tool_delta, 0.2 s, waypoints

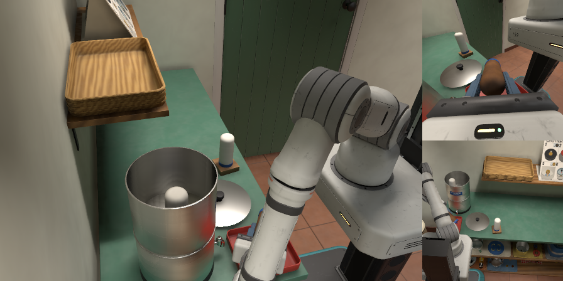R 148 681 551, 27 33 90, 96 0 -28, 46. Camera 797, 1 59 80, 100 -2 0

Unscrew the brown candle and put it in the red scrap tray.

R475501509499508500490
